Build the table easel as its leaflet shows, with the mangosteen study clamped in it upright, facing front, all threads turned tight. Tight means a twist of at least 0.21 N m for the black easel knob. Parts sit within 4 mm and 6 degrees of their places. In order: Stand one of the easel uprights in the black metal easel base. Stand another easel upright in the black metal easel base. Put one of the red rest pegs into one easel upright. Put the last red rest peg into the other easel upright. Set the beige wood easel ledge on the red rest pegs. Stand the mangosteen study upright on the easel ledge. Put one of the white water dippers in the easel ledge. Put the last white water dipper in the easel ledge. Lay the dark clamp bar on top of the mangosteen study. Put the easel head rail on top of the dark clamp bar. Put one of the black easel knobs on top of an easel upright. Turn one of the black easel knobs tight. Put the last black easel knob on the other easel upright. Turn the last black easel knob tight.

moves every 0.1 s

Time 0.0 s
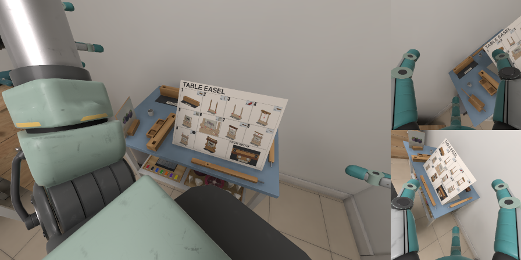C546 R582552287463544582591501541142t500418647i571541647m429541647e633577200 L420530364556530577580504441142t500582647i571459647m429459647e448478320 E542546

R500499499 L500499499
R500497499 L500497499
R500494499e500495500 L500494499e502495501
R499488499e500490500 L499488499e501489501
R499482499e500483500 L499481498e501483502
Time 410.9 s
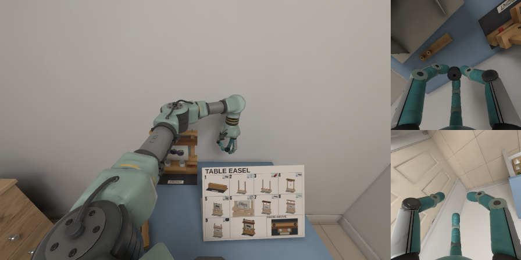C531 R653574229547588512459510591051t500467646i529516647m471517646e621538153 L538613399497600499400497508023t500518646i520488646m485492646e481554361 E548531

L464448517500484501500t500494498i494504498m507504497
L461450516500483500500i495504498m506504497
L459452516501483500500
L456455515501482500500t500494497
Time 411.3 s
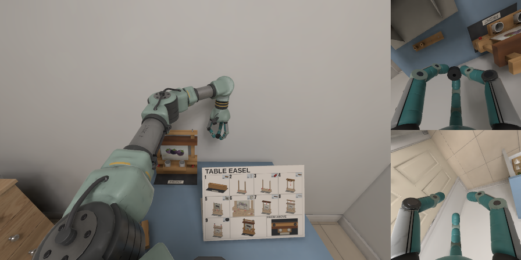C531 R653574229547587512459510591051t500467646i529516647m471517646e621538153 L526597404497600499401497488023t500518647i520488646m485492646e473545361 E548531

L454459513501483500500
L450464512502482499500
L447471511502482499500
L446480509503482498500
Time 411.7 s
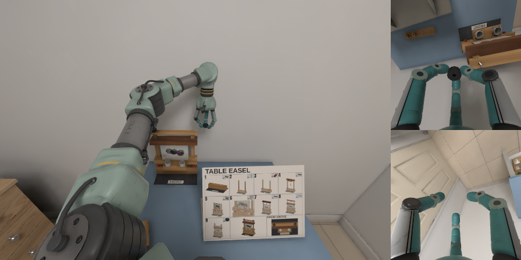C531 R653574229547587512459510591051t500467646i529516647m471517646e621538153 L509585409498600500406499467023t500518646i520488646m485492646e461539360 E548531

L449491507503483498500
L459502505503487499500
L471510503502491499500
L484513502
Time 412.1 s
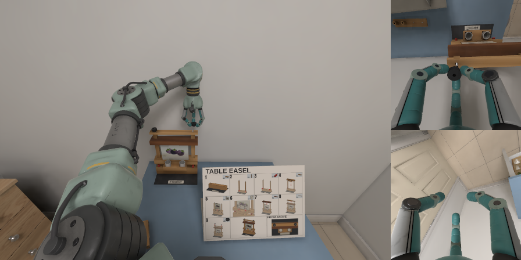C531 R653574229547587512459510591051t500467646i529516647m471517646e621538153 L496586411500600503412502453023t500518646i520488646m485492646e449540359 E548531

L493511500500498500500
L498506500
hold
hold
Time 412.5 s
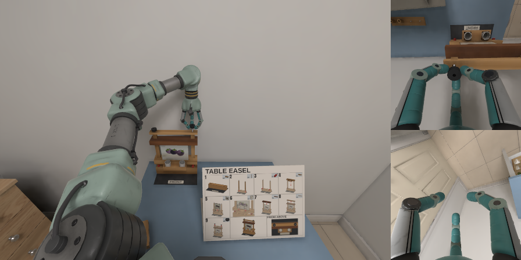C531 R653574229547587512459510591051t500467646i529516647m471517646e621538153 L495589411500600503412501452023t500518646i520488646m485492646e447542358 E548531

L500498498
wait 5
L500498498
hold
hold
L500499498
hold
hold
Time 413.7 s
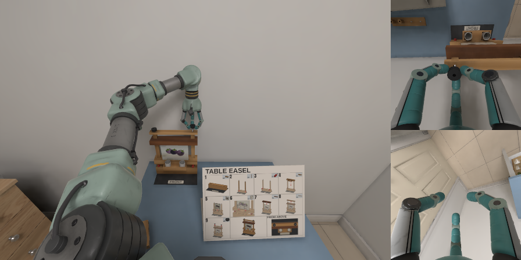C531 R653574229547587512459510591051t500467646i529516647m471517646e621538153 L495589411500600503412501452023t500518646i520488646m485492646e447542358 E548531

Lt499494497i496504498m507504496
L499499498
L499500496
L499501496500500499500
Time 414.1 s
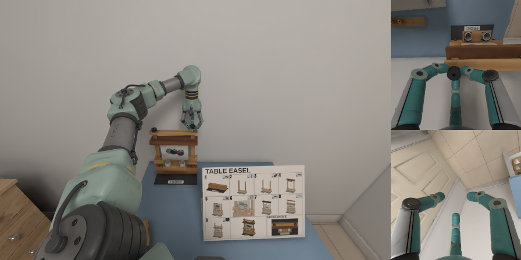C531 R653574229547587512459510591051t500467646i529516647m471517646e621538153 L495589411500600503412501452023t500518646i522489646m486491645e447542358 E548531

L499502498
L499502500
L499502501i494502498m506505497
hold
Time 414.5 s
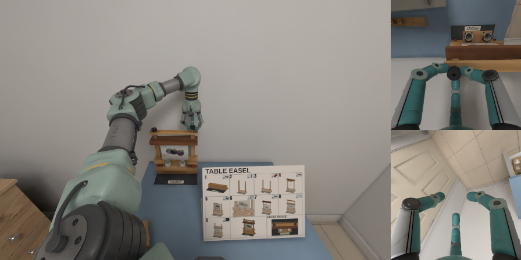C531 R653574229547587512459510591051t500467646i529516647m471517646e621538153 L495590411500600503412502452023t500518646i521488646m486491645e446542358 E548531

L500501500
L500501500
L500501500
L499501500i493504498m506506497
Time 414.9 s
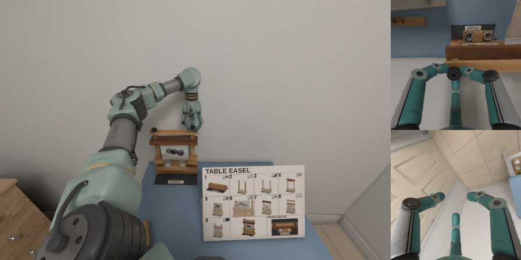C531 R653574229547587512459510591051t500467646i529516647m471517646e621538153 L495591411501600503412502452023t500517646i521488646m486492646e447543359 E548531

L499503499
L499505498t499493497i492504497m507507496
L499499499i491505497m508507496
L499498499t499492497i491505496m509507495
Lt499492497
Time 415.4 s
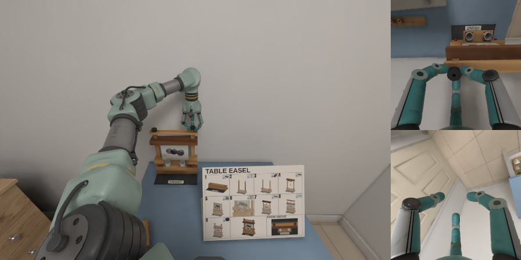C531 R653574229547587512459510591051t500467646i529516647m471517646e621538154 L495591411501600503412502452023t500518646i520488646m485492646e447543359 E548531

hold
hold
hold
L499498498
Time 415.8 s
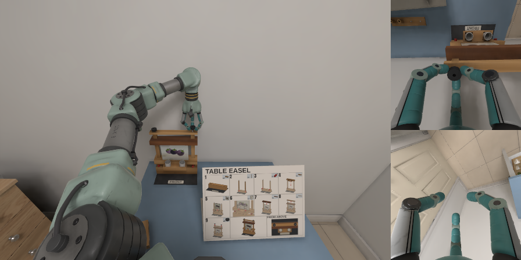C531 R653574229547587512459510591051t500467646i529516647m471517646e621538153 L495591411500600503412502452023t500518646i520488646m485492646e447543359 E548531

L499497499
L499496499
L499495499
L500495498
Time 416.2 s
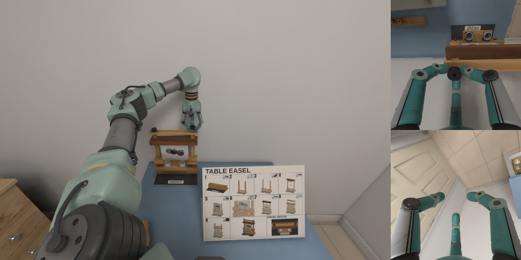C531 R653574229547587511459510591051t500467646i529516647m471517646e621538153 L495590411500600503412502452023t500518646i520488646m485492646e447543358 E548531

L500495498
hold
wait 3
L499498498
L499498498499500500500
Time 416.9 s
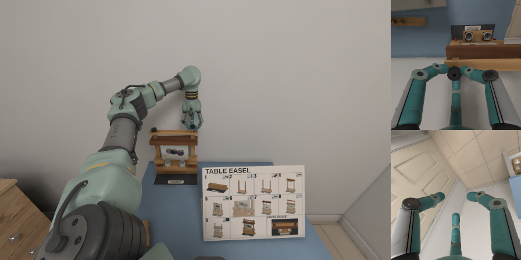C531 R653574229547587512459510591051t500467646i529516647m471517646e621538153 L495589411500600503412502452023t500518646i520488646m485492646e447542358 E548531

L498499498
L499500499
L499501500
L500501500t499491496i492506496m509506495
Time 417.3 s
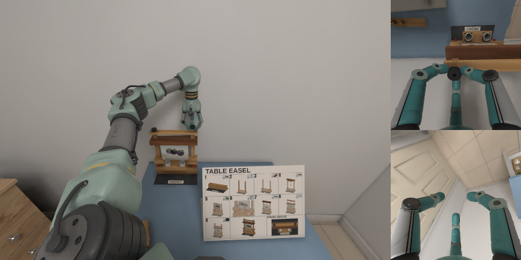C531 R653574229547587512459510591051t500467646i529516647m471517646e621538153 L495590411500600502412501452023t500518646i520488646m485492646e447542359 E548531

L500501500
L500501500
hold
L499501500
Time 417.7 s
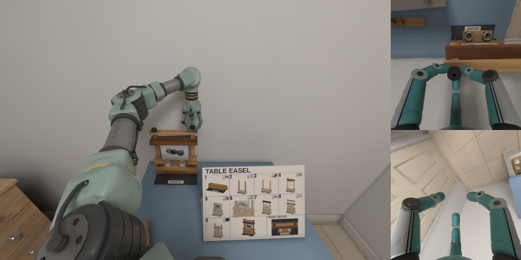C531 R653574229547587512459510591051t500467646i529516647m471517646e621538153 L495591412500600502412501452023t500518646i521489646m485492645e447543359 E548531

L499502499
L499504498t499494497i495503498m506504497
L499505498
L499505498
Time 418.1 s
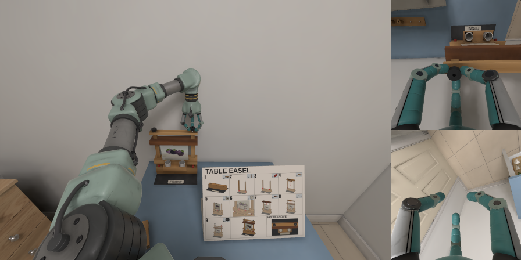C531 R653574229547587512459510591051t500467646i529516647m471517646e621538153 L495592412500600502412501452023t500518646i521488646m485492646e447543359 E548531

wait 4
Lt500497499i497502499m503503499
Lt500501500i500501500m501500500
Lt500502500i501499500m499499500
Lt500503500i503499500m498499500
Li502499500
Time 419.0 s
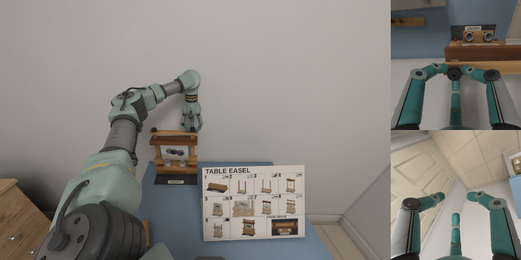C531 R653574229547587512459510591051t500467646i529516647m471517646e621538153 L495593411500600502412501452029t500521646i523487646m483490646e447544359 E548531

hold
Li499500500
Li497502500
L501499498
L502498496
L502498496500488500500
L501498496500467500500
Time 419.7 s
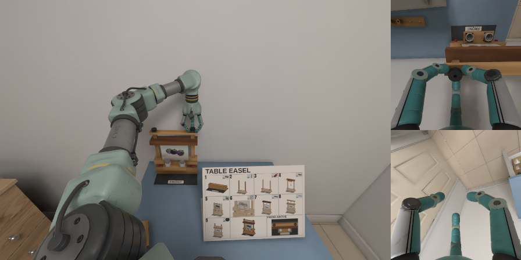C531 R653574229547587512459510591051t500467646i529516647m471517646e621538153 L495593411500600502413501450028t500521646i521489646m482490646e447544359 E548531

L501498497500448499500m500500499
L500498498500438499500
L500498498500435499500m501501499
L500498499500434499500m501501499
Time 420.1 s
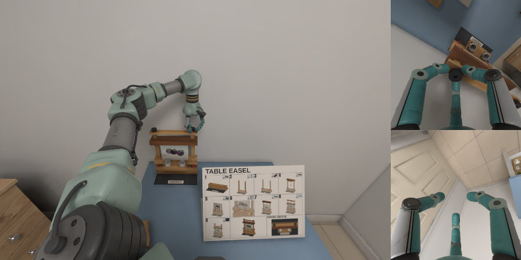C531 R653574229547587511459510591051t500467646i529516647m471517646e621538153 L496593411500600502462502408028t500521646i520489646m482489646e447542358 E548531

L500498499500434498500
L499498499500433498500e504488498
L499498498501433498500m501502499
L499498498501433499500e504494500
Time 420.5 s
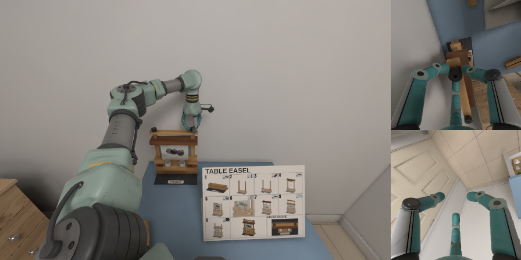C531 R653574229547587511459510591051t500467646i529516647m471517646e621538153 L496593411500600502539502408028t500521646i520489646m482490645e447538358 E548531

L500498498500434499500m500501500
L500499498500434498500
L500499499500446499500m500500501
L499498499500466499500t500502500i500499500m498498501
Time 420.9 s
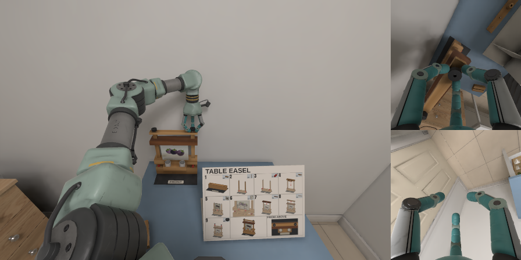C531 R653574229547587512459510591051t500467646i529516647m471517646e621538153 L496593411500600502591501459028t500521646i520489646m482490645e448536357 E548531

L499498499t500503500
hold
Lt500496500i496502500m503502500
Lt500496500
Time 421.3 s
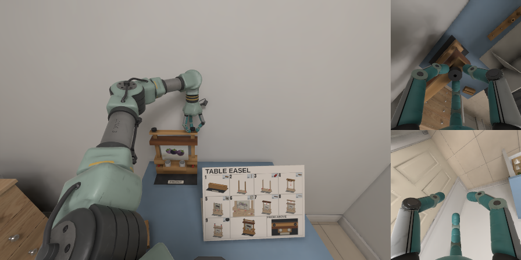C531 R653574229547587512459510591051t500467646i529516647m471517646e621538153 L496593411500600502596500472030t500523646i520488646m480489646e448536357 E548531

hold
Lt500496500i501500500m504502500
Lt500500501i498501499m501500500
Lt500497499i494504498m505502498
Lt500495497i490506496m507504496
hold
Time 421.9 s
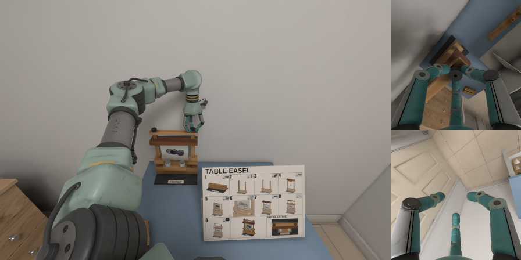C531 R653574229547587512459510591051t500467646i529516647m471517646e621538153 L496593411500600502596500471023t500519646i518490647m484491646e448536357 E548531

L500499498501512500500t500494498m508505497
L500498498501533501500
L500498498500553501500m508504497
L499499498500564502500
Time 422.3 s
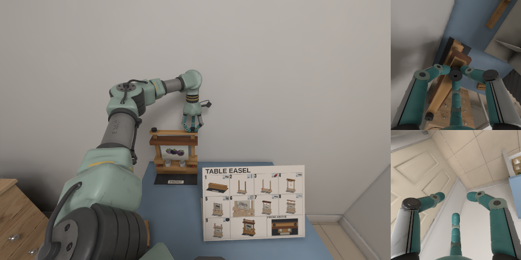C531 R653574229547587512459510591051t500467646i529516647m471517646e621538153 L496593411500600502577502436023t500519646i517489647m484491647e447537358 E548531

L499499498500568501500
L499499498500569501500t500493497i490507495m510505495
L500499499500569502500i489508495m511505495
L500498499500569502500t500492496m512506494
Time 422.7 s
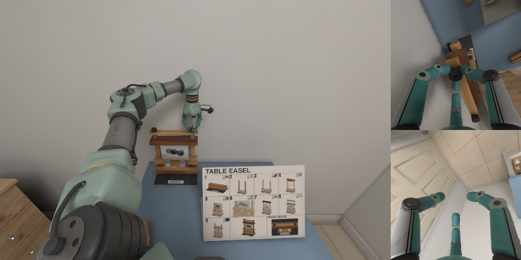C531 R653574229547587512459510591051t500467646i529516647m471517646e621538153 L496593411500600502507502400022t500519646i517489646m484491646e447541358 E548531

L500498498500568502500
L500498498500568501500e503507502
L500498498500568501500
L500498498500569501500
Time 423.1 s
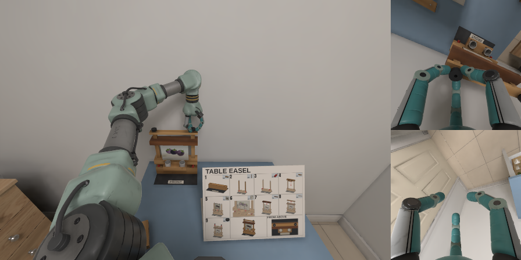C531 R653574229547587511459510591051t500467646i529516647m471517646e621538153 L496593411500600502433502426022t500519646i517489647m484491646e447544359 E548531

L500498498500569502500
L500498498500569502500
L499498498500569502500
L499498498500568502500
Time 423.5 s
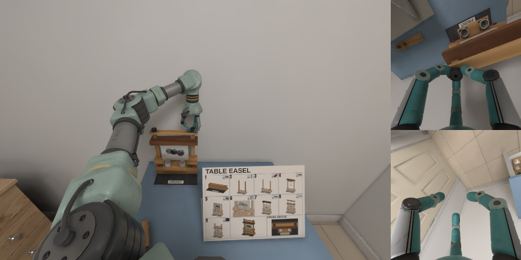C531 R653574229547587511459510591051t500467646i529516647m471517646e621538153 L496593411500600502400500498022t500519646i517489647m483492646e447547359 E548531

L499498498500568501500
L499498498500568501500i491509495m513504494
L499498498500569501500
L499498498500569502500
